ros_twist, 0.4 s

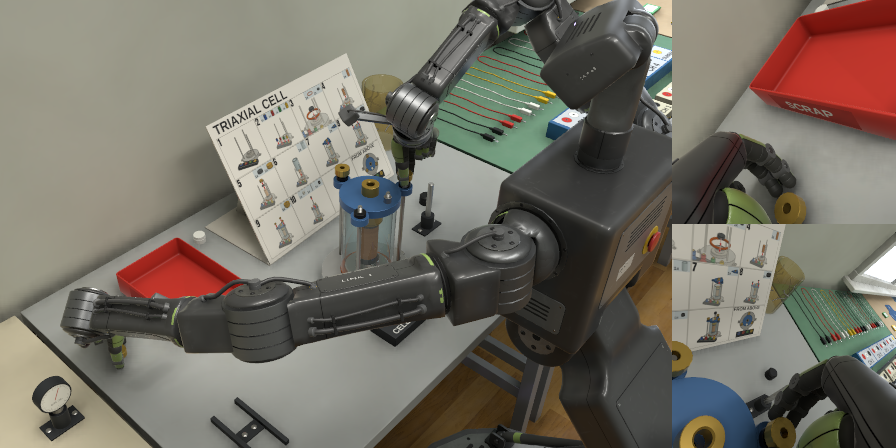R 350 17 228, -1 -4 -100, 55 -83 3, 19, tips 13 29 124, 24 62 125, 5 64 125, -10 43 56, -22 42 51. L 562 525 15, 0 -1 -100, -87 50 0, 38, tips 15 -20 124, 24 -73 125, 6 -73 125, -10 -40 66, -22 -39 59. Base. Camera -288 909 965, 53 -59 -62, -74 -67 1

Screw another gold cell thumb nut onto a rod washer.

right_twist: {linear: {x: 0.001, y: -0.004, z: 0.001}, angular: {x: -0.04, y: -0.02, z: -1.55}}
right_gripper: {position: 0.004}
right_thumb: {thumb_x: 0.001, thumb_y: -0.002, thumb_z: 0.002}
right_index: {index_x: 0.000, index_y: 0.000, index_z: 0.000}
right_middle: {middle_x: 0.000, middle_y: -0.004, middle_z: 0.000}
right_ring: {ring_x: 0.000, ring_y: 0.000, ring_z: 0.000}
right_little: {little_x: 0.000, little_y: 0.000, little_z: 0.000}
left_twist: {linear: {x: 0.000, y: 0.000, z: 0.000}, angular: {x: 0.00, y: 0.00, z: 0.00}}
left_gripper: {position: 0.038}
left_thumb: {thumb_x: 0.000, thumb_y: 0.000, thumb_z: 0.000}
left_index: {index_x: 0.000, index_y: 0.000, index_z: 0.000}
left_middle: {middle_x: 0.000, middle_y: 0.000, middle_z: 0.000}
left_ring: {ring_x: 0.000, ring_y: 0.000, ring_z: 0.000}
left_little: {little_x: 0.000, little_y: 0.000, little_z: 0.000}
cmd_vel: {linear: {x: 0.000, y: 0.000}, angular: {z: 0.000}}
